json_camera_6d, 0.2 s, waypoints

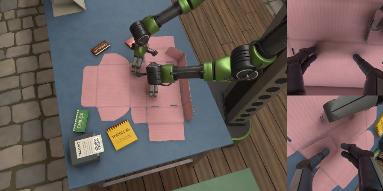R -31 -134 1239, -15 80 58, -26 53 -80, 28, tips 0 -23 146, 12 22 147, -12 23 146. L 46 -54 1228, -1 43 90, 0 -90 43, 93, tips 0 55 145, 12 -55 146, -12 -55 145. Base. Camera 1105, 0 -43 -90
{"right": {"position": [-0.031, -0.134, 1.239], "rotation": [0.953, 0.275, -0.127, -0.261, 0.534, -0.804], "gripper": 0.028, "thumb": [0.000, -0.023, 0.146], "index": [0.012, 0.022, 0.147], "middle": [-0.012, 0.023, 0.146]}, "left": {"position": [0.046, -0.054, 1.228], "rotation": [-1.000, -0.004, -0.010, 0.000, -0.904, 0.428], "gripper": 0.093, "thumb": [0.000, 0.055, 0.145], "index": [0.012, -0.055, 0.146], "middle": [-0.012, -0.055, 0.145]}, "base": [0.000, 0.000, 0.000]}

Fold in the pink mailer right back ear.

{"right": {"position": [-0.034, -0.172, 1.228], "rotation": [0.953, 0.275, -0.128, -0.261, 0.533, -0.805], "gripper": 0.028, "thumb": [0.000, -0.023, 0.146], "index": [0.012, 0.022, 0.147], "middle": [-0.012, 0.023, 0.146]}, "left": {"position": [0.052, -0.047, 1.240], "rotation": [-1.000, -0.002, 0.000, 0.002, -0.905, 0.425], "gripper": 0.088, "thumb": [0.000, 0.054, 0.145], "index": [0.012, -0.052, 0.147], "middle": [-0.012, -0.052, 0.147]}, "base": [0.000, 0.000, 0.000]}
